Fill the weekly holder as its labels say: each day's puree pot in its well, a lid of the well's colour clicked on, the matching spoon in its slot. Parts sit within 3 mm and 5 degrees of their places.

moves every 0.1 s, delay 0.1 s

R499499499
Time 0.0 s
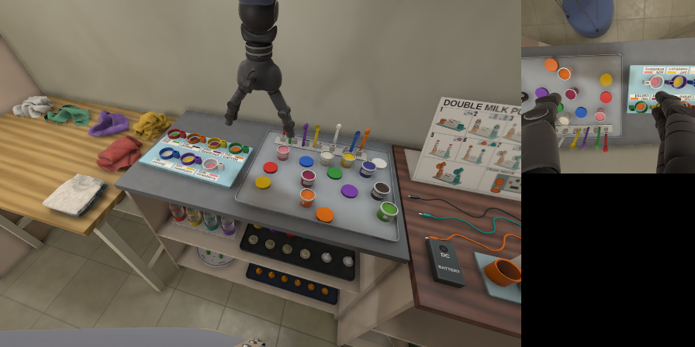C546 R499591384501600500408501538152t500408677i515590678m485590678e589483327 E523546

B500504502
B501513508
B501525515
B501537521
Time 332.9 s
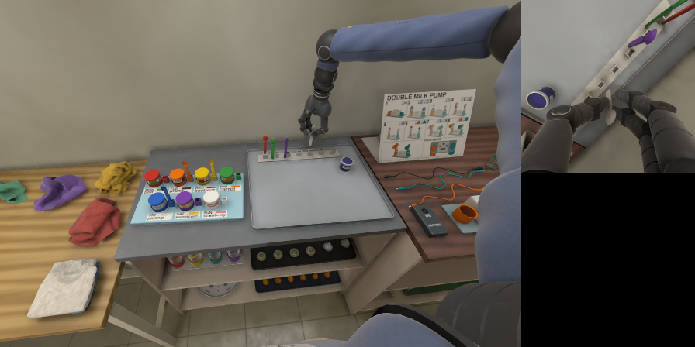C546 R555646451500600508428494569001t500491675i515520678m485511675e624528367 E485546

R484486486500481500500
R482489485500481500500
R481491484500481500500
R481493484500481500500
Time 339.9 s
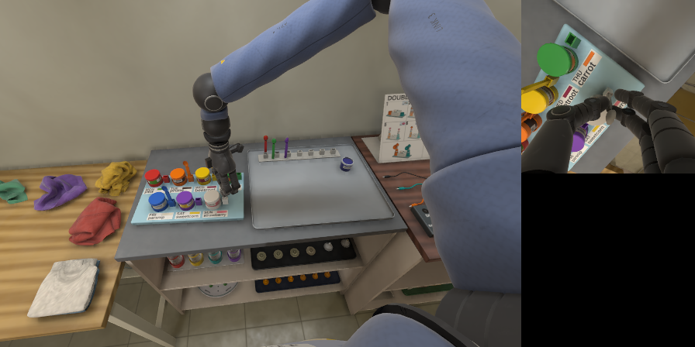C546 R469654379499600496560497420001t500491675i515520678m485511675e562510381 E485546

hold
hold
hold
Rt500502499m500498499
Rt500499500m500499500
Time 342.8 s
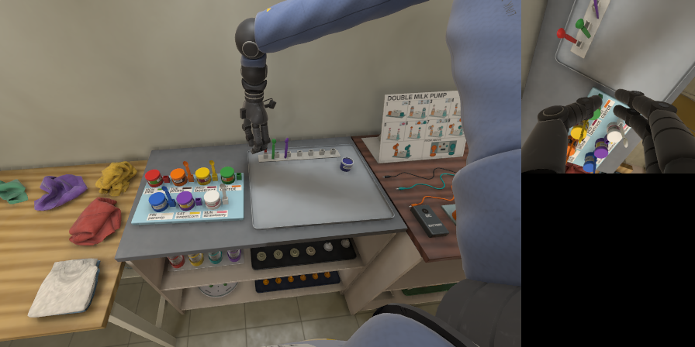C546 R495633415498600493552495415019t500479677i515520678m485520678e586504375 E485546

R530501540501503499500e508509501
R529502538500503500500e511521505
R526504533500503500500e508523506
R524506529
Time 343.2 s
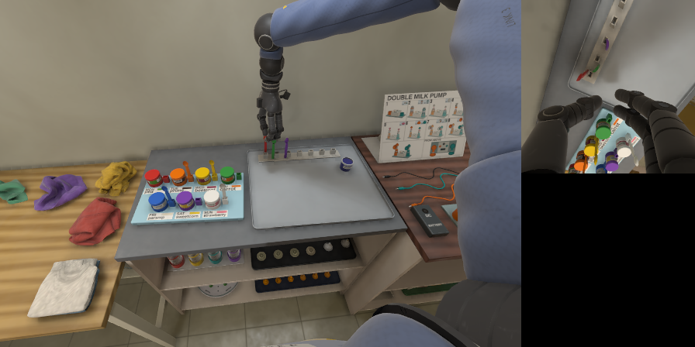C546 R509634433498600492548494413019t500479677i515520678m485520678e591508376 E485546

R517507521501501499500
R512507516501501499500
R507507509
R503506503
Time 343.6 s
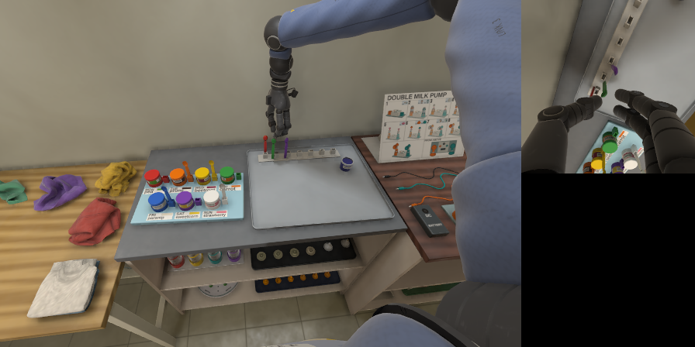C546 R516638442498600492547494412019t500479677i515520678m485520678e592513377 E485546

R500503500
hold
hold
R499498498
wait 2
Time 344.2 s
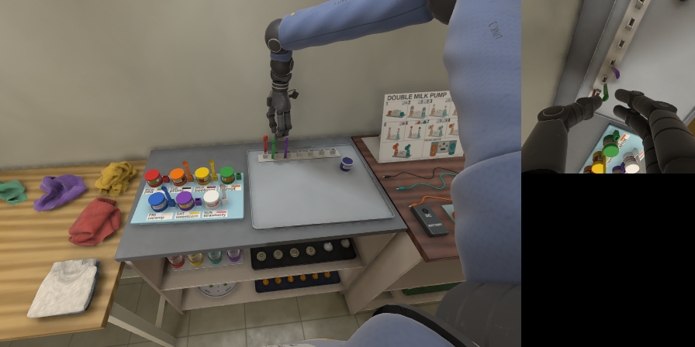C546 R516640442498600493547494412019t500479677i515520678m485520678e592514377 E485546

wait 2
R498503498500499500500
R496510498500498500500
R496523499
R498532499e495528509
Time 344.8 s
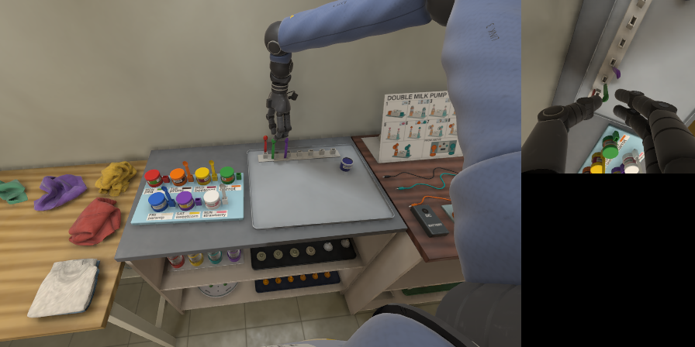C546 R515642442498600493548494412019t500479677i515520678m485520678e591515378 E485546

R500533499e501534508
R500525499e501528506
R500512498
R499502498
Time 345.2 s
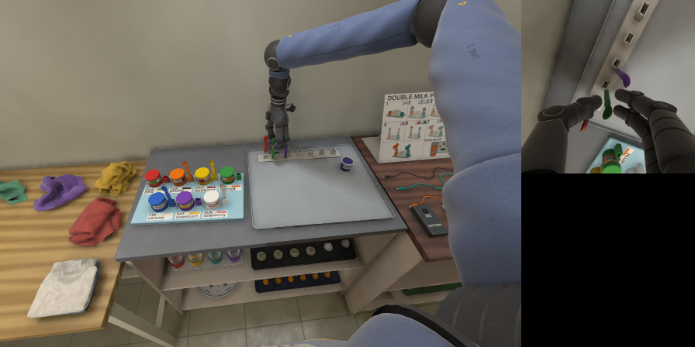C546 R515656442499600492548494413019t500479677i515520678m485520678e591526380 E485546

hold
hold
Rt500502501m500498501
Rt500504499m500495498
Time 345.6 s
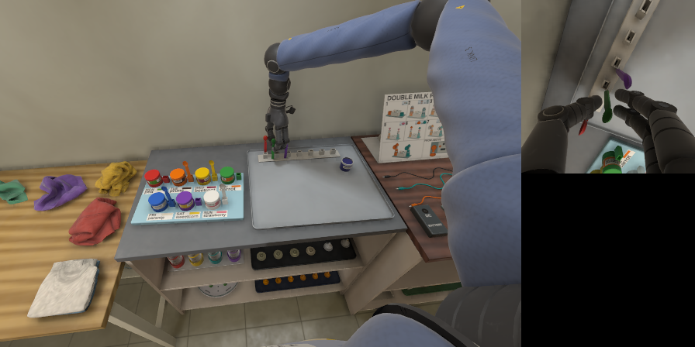C546 R515656443498600493548494413019t500479677i515520678m485520678e591527381 E485546

Rt500505499m500495499
Rt500505498m500495498
Rt500504499m500495498
Rt500504499m500495498
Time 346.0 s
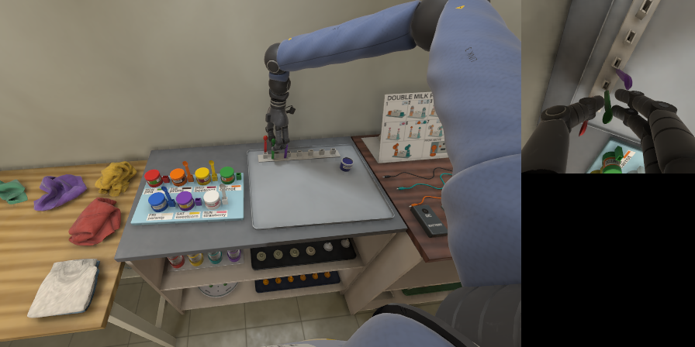C546 R515657442498600493548494413012t500483676i515520678m485515677e591527381 E485546

Rt500504499m500495498
Rt500504499
Rt500504500m500496499
Rm500496499
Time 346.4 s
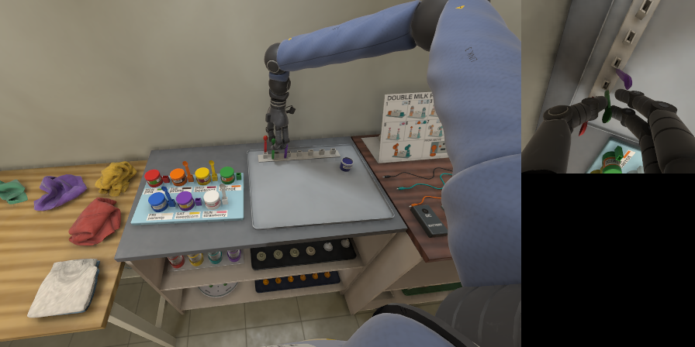C546 R515656443498600493548494413004t500488675i515520678m485510675e591527381 E485546

Rt500503500
Rt500504499m500496498
R500497498
R500489498
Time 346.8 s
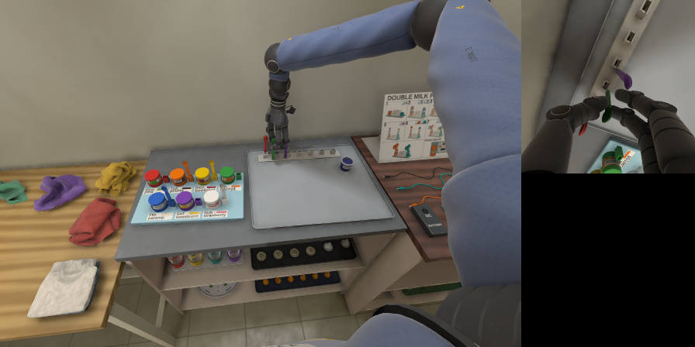C546 R515656443498600493548494413003t500490675i515520678m485510675e591527381 E485546

R499480499500501500500
R498474499500505500500
R498474498500510500500
R497480496500515500500
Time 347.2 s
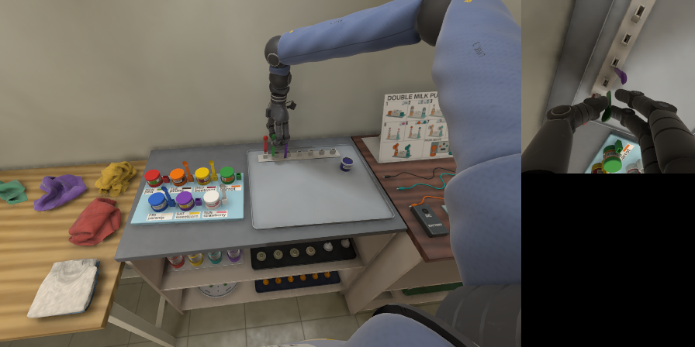C546 R515650442498600493545495411002t500490675i515520678m485510675e593524379 E485546

R495486495500518500500
R493489494499519500500
R492490493499520500500
R491492492500520500500e502503500
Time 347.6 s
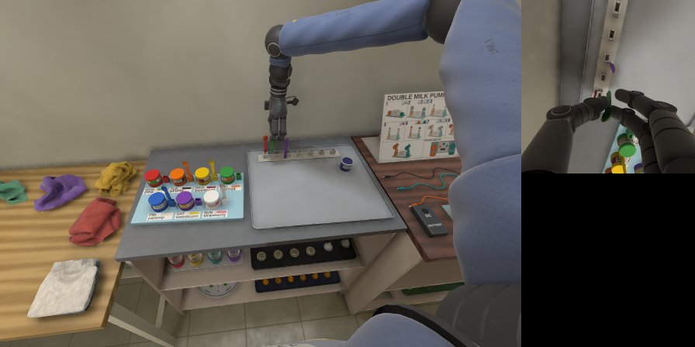C546 R513643441496600493522494403002t500490675i515520678m485510675e595523379 E485546

R491493491500519500500
R490493490500519500500
R490494490500519500500
R491496491500519500500
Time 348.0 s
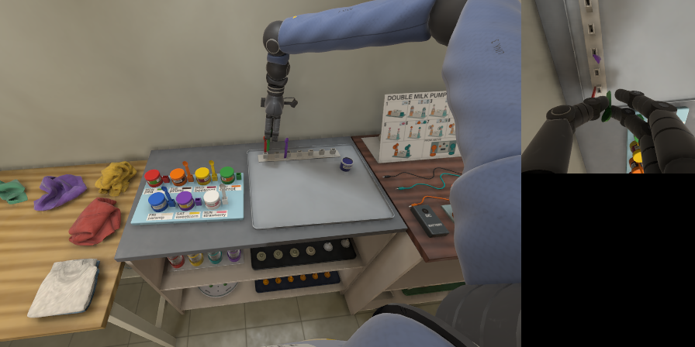C546 R510640438494600495492494400002t500490675i515520678m485510675e598524378 E485546

R490496491500519500500
R490496491499519500500
R489496490499519500500
R490497490500519500500e500504501
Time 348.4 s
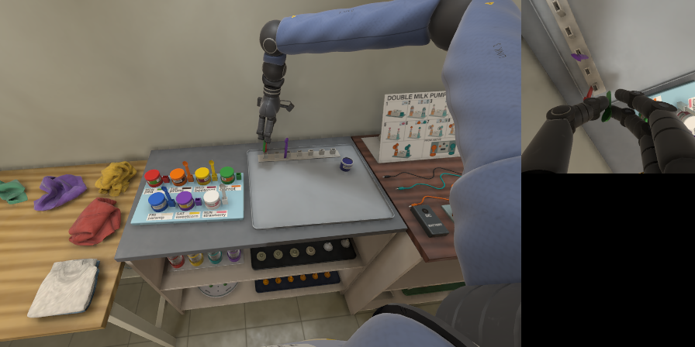C546 R506639434493600496464494407002t500490675i515520678m485510675e599526378 E485546

R490497490500519500500e497495500
R490497490500519500500e496489499
R489497490500519501500e497496500
R489498491500519500500
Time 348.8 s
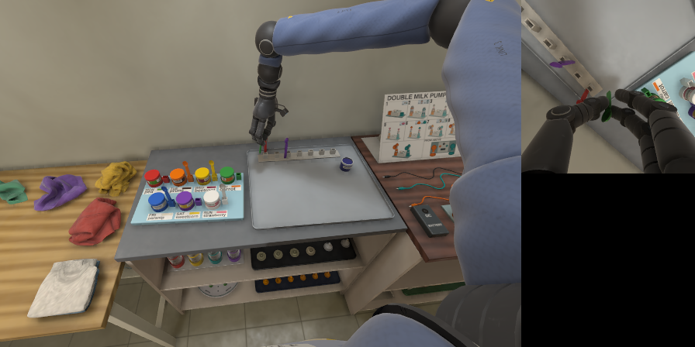C546 R501639431493600498439494421002t500490675i515520678m485510675e598524378 E485546

R490499491500519500500
R490499491500519500500
R490498490500519500500
R489498490500519500500
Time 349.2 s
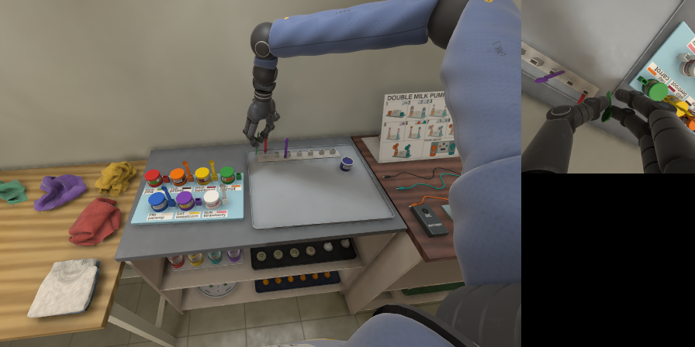C546 R497639427492600501418494442002t500490675i515520678m485510675e597525379 E485546

R488498490500519500500e494495501
R489498490500519500500e491487500
R489498490500519500500e492493501
R490499490500519500500e495502502
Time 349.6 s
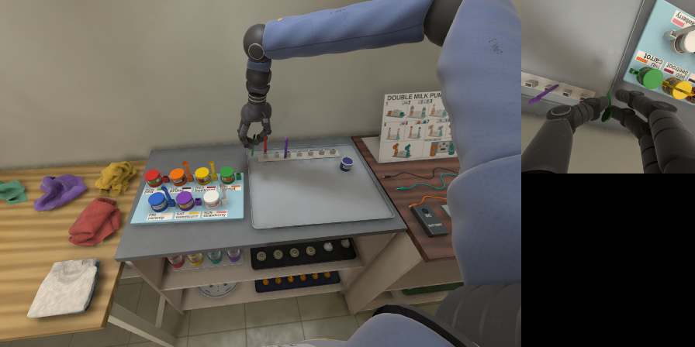C546 R493638423493600503405494468002t500490675i515520678m485510675e594523379 E485546

R490500490500519500500
R489499491500519500500
R489499491500519500500e493504503
R489499490500519500500e489491501
